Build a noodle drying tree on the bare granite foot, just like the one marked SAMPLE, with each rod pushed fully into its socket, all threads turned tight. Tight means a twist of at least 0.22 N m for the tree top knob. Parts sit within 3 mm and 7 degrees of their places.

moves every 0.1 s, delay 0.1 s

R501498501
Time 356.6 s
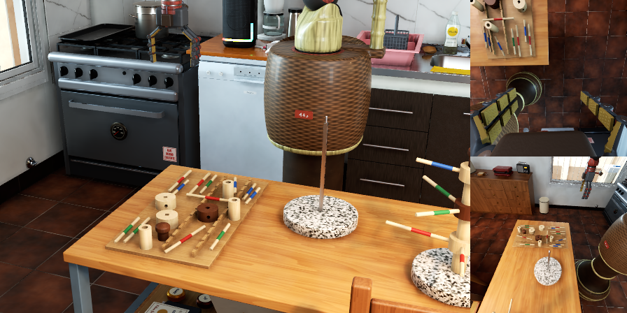C522 R454616727500600500406500534132e525473750

B502495504
B506483512
B511468523
B514458530
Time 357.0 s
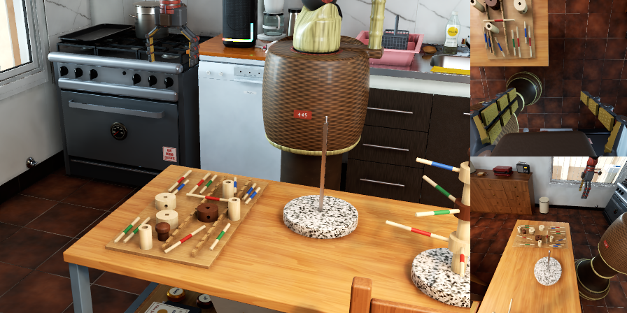C522 R452616724500600500405500532132e522473750

B515456531
R499500501 B512463526
B508477516
hold
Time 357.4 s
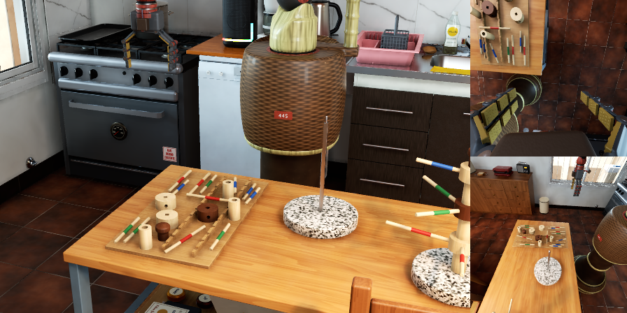C522 R436617714501600500403501525132e507473745

hold
hold
hold
hold
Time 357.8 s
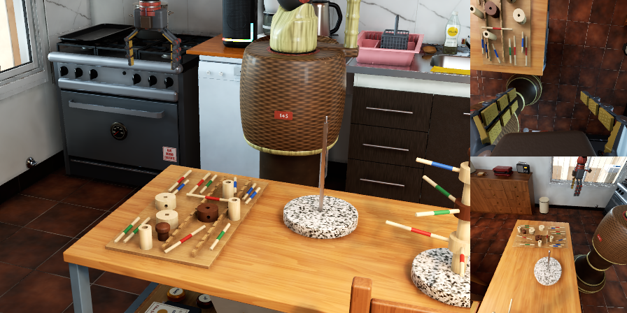C522 R439615714500600500403500524132e506472745

hold
hold
hold
hold
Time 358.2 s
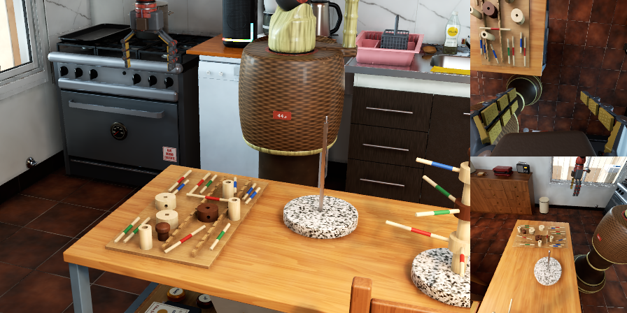C522 R437617713501600500403501524132e505473744

hold
hold
R500502501
R501506501e498509499
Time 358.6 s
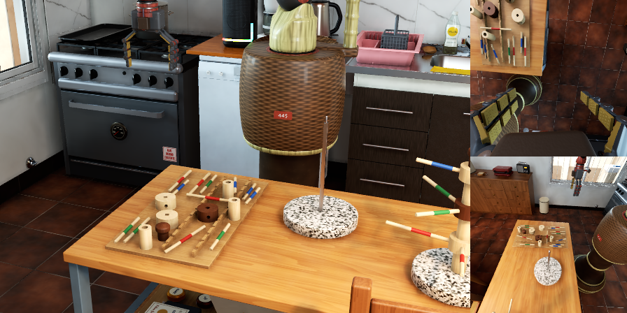C522 R438616714500600500403500524132e505473744

R502512501e499516499
R502517501e499521499
R502521501e497523498
R501524501e495525497
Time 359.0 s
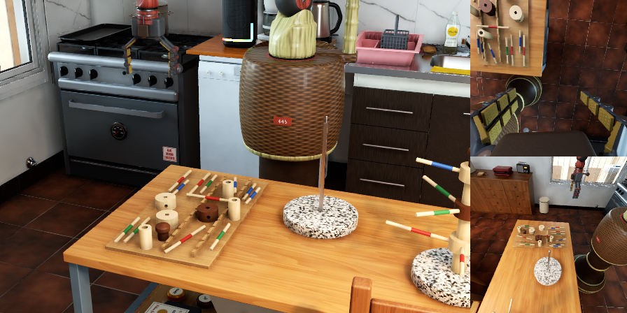C522 R437622714501600500403501524132e505478744

R501524501e496524497
R501521500e497523498
R501518501e499521499
R502518501e499522499
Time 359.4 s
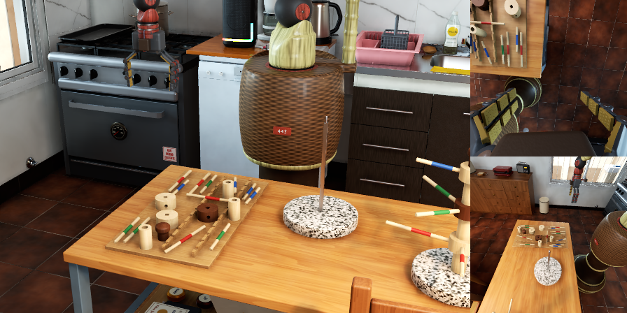C522 R437633713501600500403501524132e504488744

R501519501e498523499
R501519501e498523499
R501520501e498522499
R501519500e498522499
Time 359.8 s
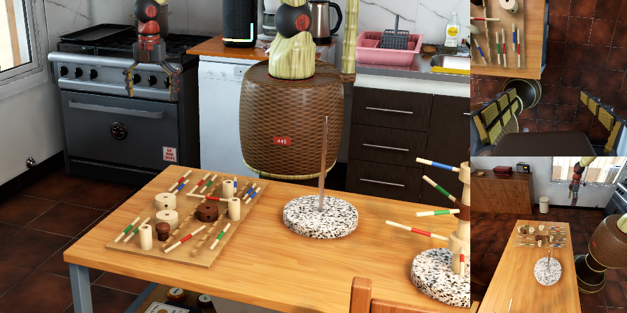C522 R437642714501600500403501524132e504497744

R502520500e498522498
R501518501e499521499
R501518501e498521499
R501517501e499521499
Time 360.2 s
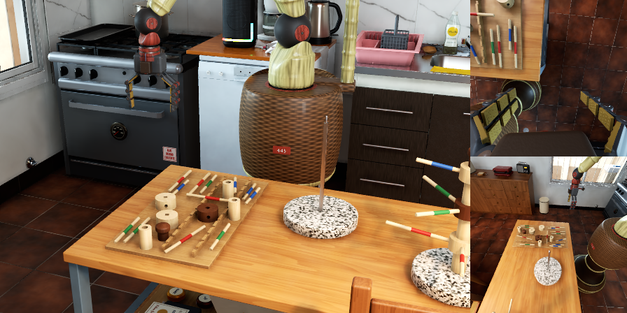C522 R437650714500600500403500524132e504505744

R502518501e498521499
R502518501e498521499
R501518501e498521499
R501518500e498521499
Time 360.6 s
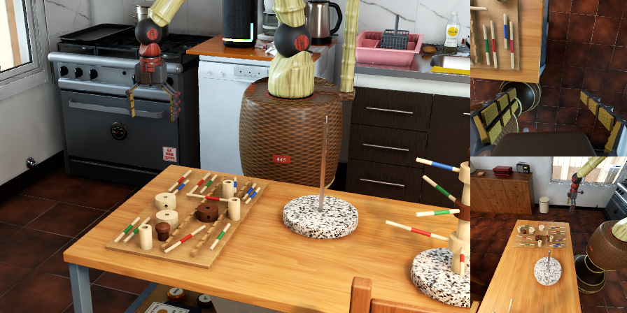C522 R438659714501600500403501524132e504513744

R501517501e499520499
R501515501e500519499
R501511501e501518500
R501506500e501512500
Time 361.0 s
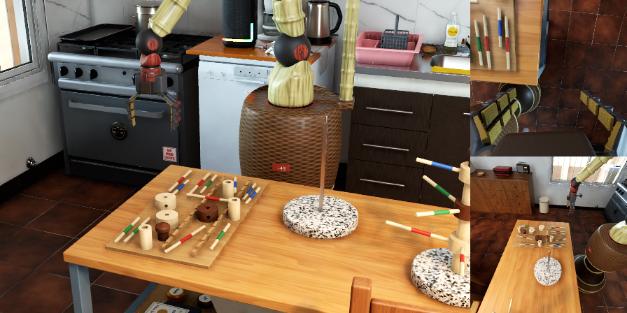C522 R437666714501600500403500524132e504521744

hold
hold
hold
hold
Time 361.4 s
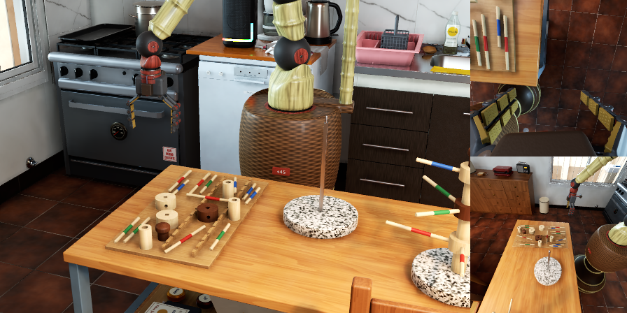C522 R437667713500600500403500524132e505524744

hold
R506498497499498500500
R511498490497496500489
R520497480494493499500
R528497471492490498479
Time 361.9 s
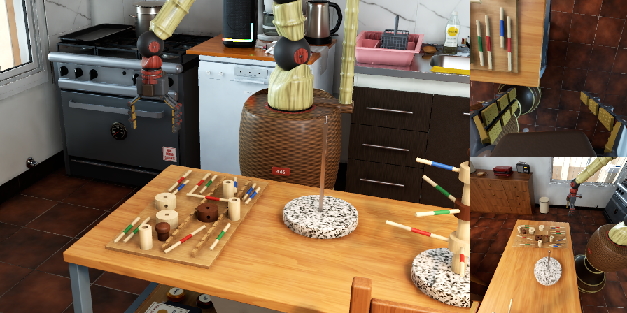C522 R439667712501600499403501522132e506524744

R534497464490488498500
R538496460489487498472
R540496458488486498500
R539495457488485498476
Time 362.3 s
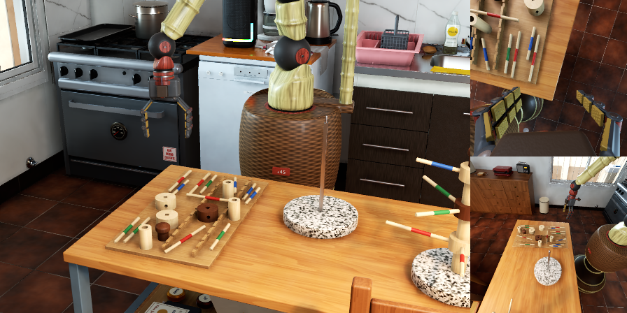C522 R452666697504599486400505506115e512522743

R539496458488485497500
R539495458488486497484
R540496458487486497500
R540496458487486497483
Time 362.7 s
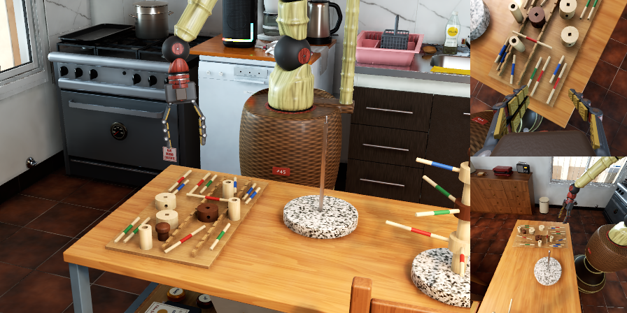C522 R467665679510596473401506484088e517522740

R540495458487485497500
R539495459488485498485
R539495459488486498500
R539496459488486497487
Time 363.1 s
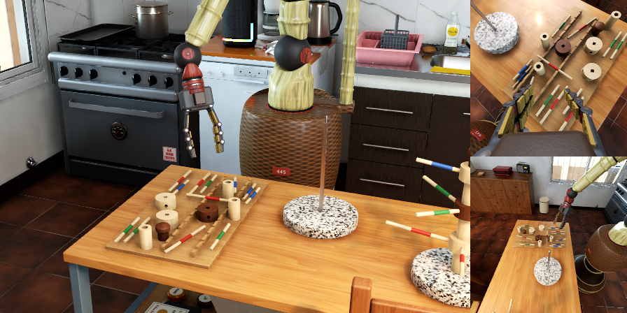C522 R483664662520590461407505464067e520524736

R535501464489487497500
R527508472491490498500
R516510484494494499500
R506509495
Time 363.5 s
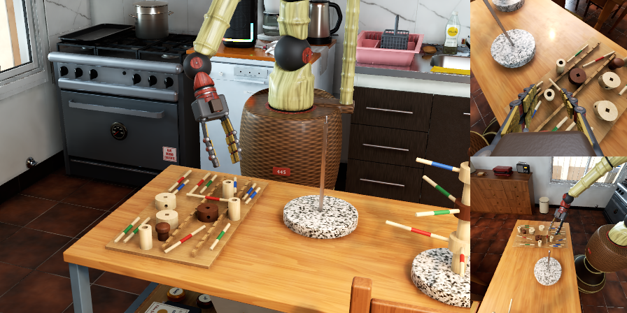C522 R496665647529584454415501448055e521528730

R501506500
R501504502
R501502501
hold
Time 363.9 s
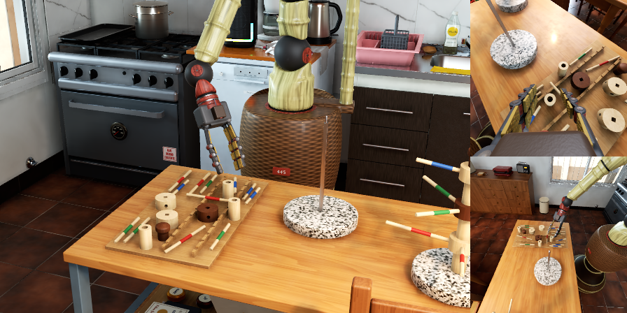C522 R498669645531582452416500446055e520531728

hold
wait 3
R501497501
hold
R501497501
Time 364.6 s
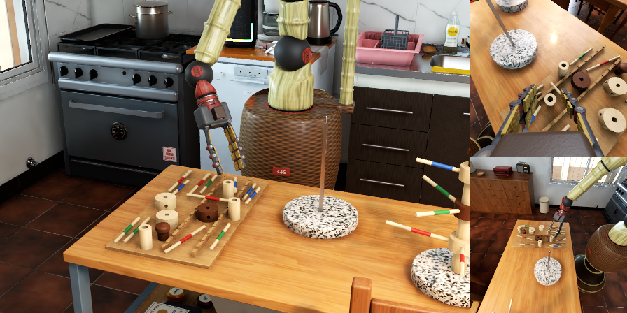C522 R498669645531582452416500446055e520531728

hold
hold
R500503501
R499509501
R498518501
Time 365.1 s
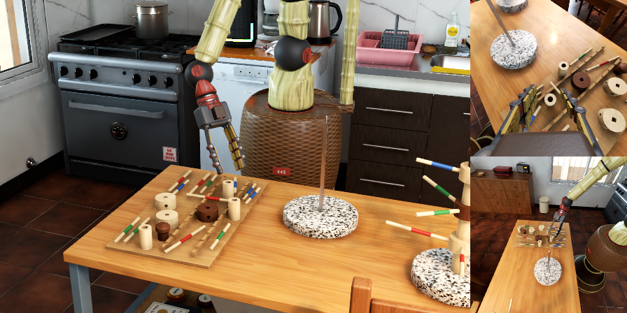C522 R498669645531582452416500446055e520531728

R498524501499501500500
R499523501
R499517501
R500510501
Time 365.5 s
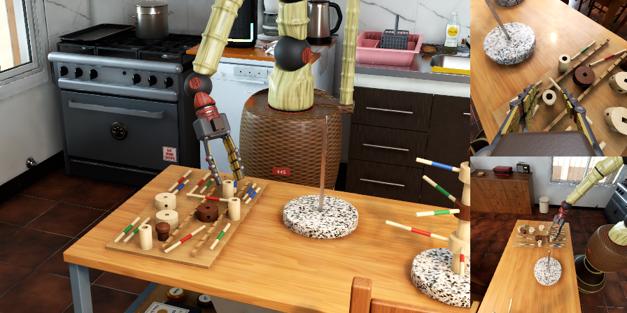C522 R497679645531582452416500446055e516537725

R501508502500500500500
R501504501
hold
hold
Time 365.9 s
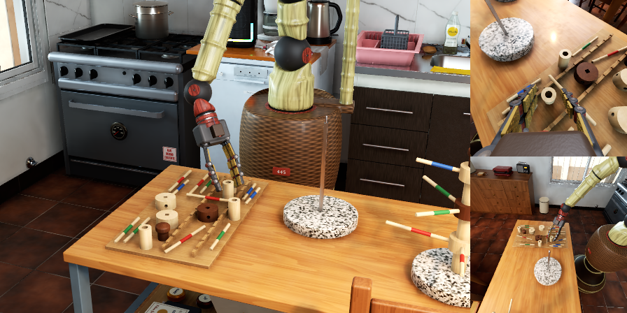C522 R497682645531582451416500446055e515539723

R501498501500500500460
R501498501500500500460
R501498501500500500460
hold
hold
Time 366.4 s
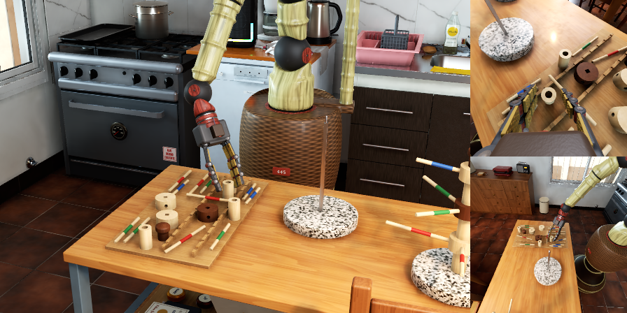C522 R497683645531582452416500446054e515539723

R500499500500500500460
R500499500500500500460
R500499501500500500464
hold
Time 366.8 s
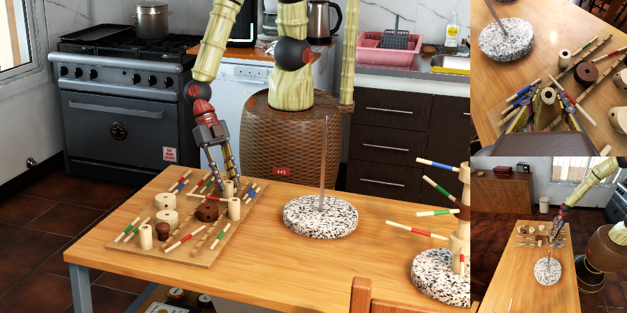C522 R497683645531582452416500446030e515539723

R501498501
R501497501
R501492501
R501485501
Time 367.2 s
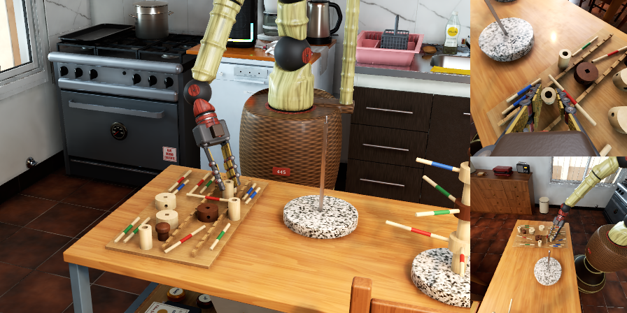C522 R497683645531582452416500446030e515539723

R501473501
R503462500
R509453497500498500500
R518451493500495500500
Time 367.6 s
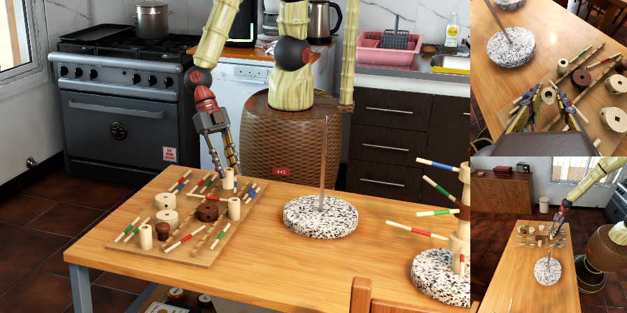C522 R497673645531582451415500447030e519533727

R527453489500492500500
R533457486500491499500
R535459484500490499500
R536459484500490499500
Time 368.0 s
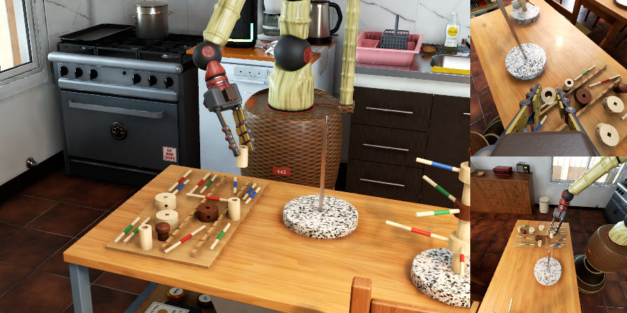C522 R509652640535582455422500438030e528524733

R536459485500490499500
R536459485500490499500
R535459485499490500500
R535459485499490500500
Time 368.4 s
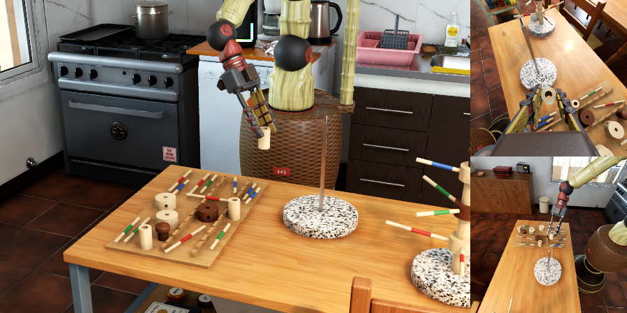C522 R523636633541582461431500428030e535519735

R535459485500490499500
R535459485500490499500
R535460485500490499500
R535460485500491499500
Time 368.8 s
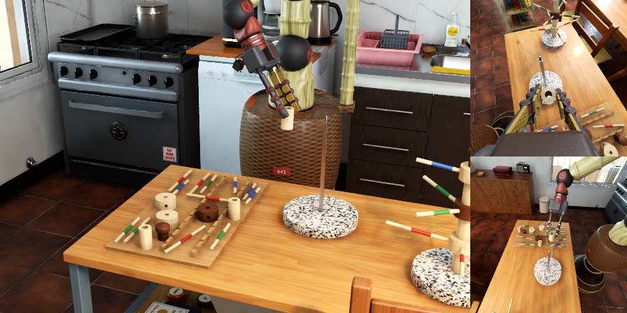C522 R538620626546582467442500419030e540516736

R534461485499491499500
R532466486499492499500
R529480488500494499500
R526495489500497499500
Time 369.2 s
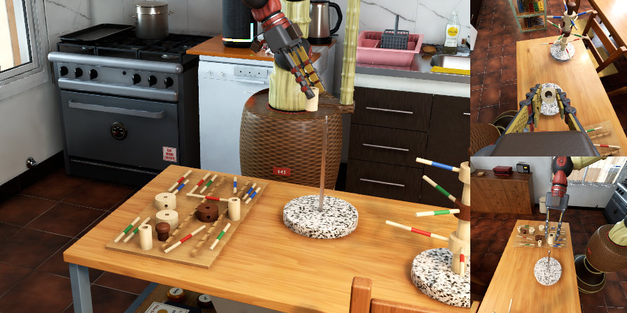C522 R552605619550582472452500412030e544514735

R519503492
R511504496
R504501499
R502500501
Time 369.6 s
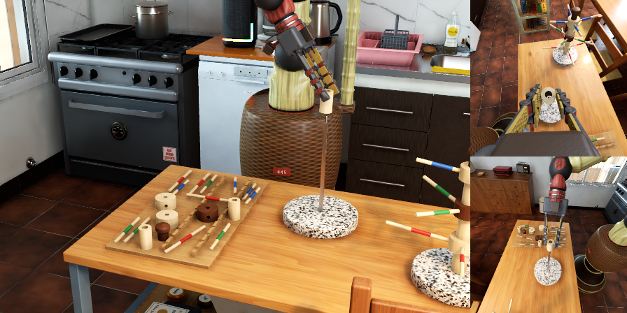C522 R559607616551582474453500412030e545515732

R501499501
hold
hold
hold
hold
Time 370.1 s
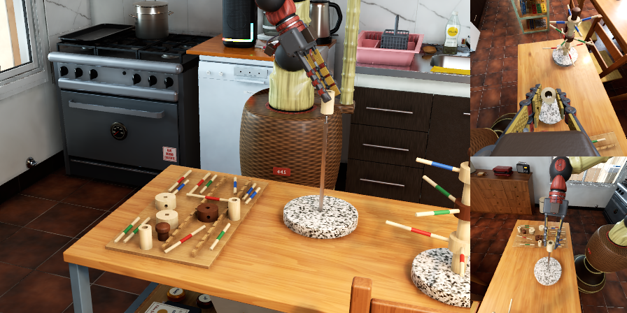C522 R559607616551582473453500412030e545515731

hold
R498498502
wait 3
R499502501
R499507500500499499500
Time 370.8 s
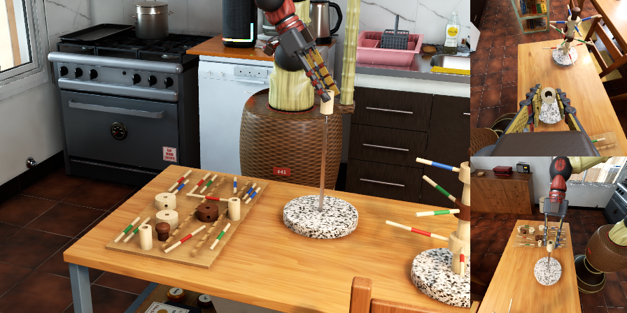C522 R559607616551582473453500412030e545515731

R499511500
R499512500
R499510501
R499508502
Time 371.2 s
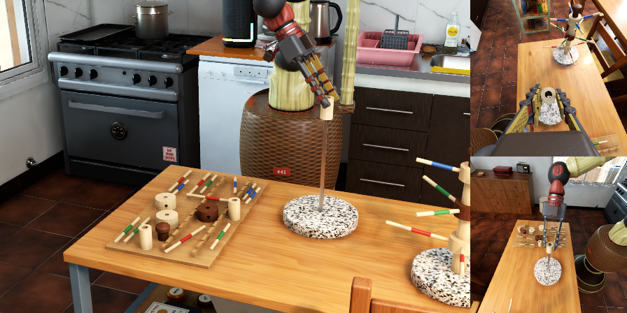C522 R559611615552581474454501411030e545517729

R499505502
R499504502
hold
hold
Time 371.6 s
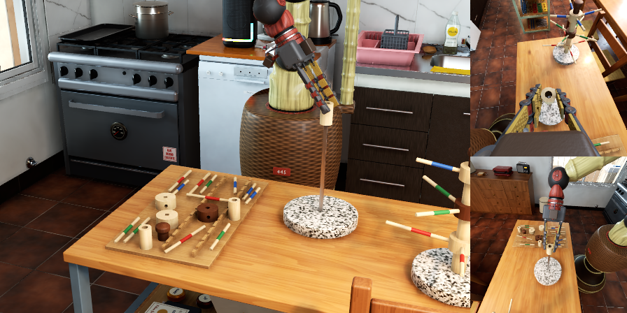C522 R559615615552581474454500411030e544517728

hold
R499504501
R499512501
R500524501
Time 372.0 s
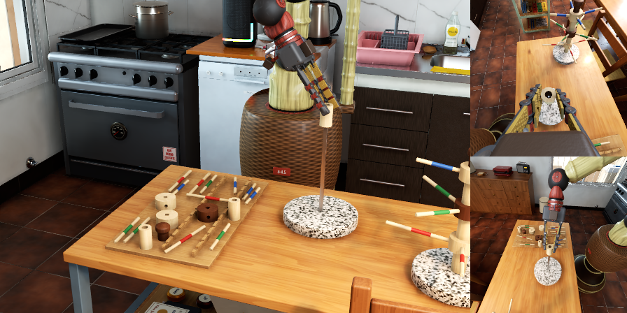C522 R559617615552582474454501411030e544518728

R499533501
R499540502
R499542501
R500543501
